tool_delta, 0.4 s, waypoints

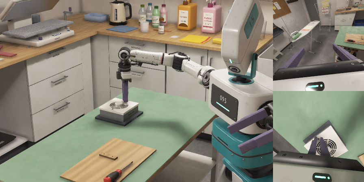R -71 912 2224, 0 100 0, 21 0 -98, 14. L 277 567 1090, -88 46 -5, -1 9 100, 128. Base. Camera 993, 0 36 93, 100 1 0

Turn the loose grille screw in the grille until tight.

R500500490501500496508 L500500501 B500500500
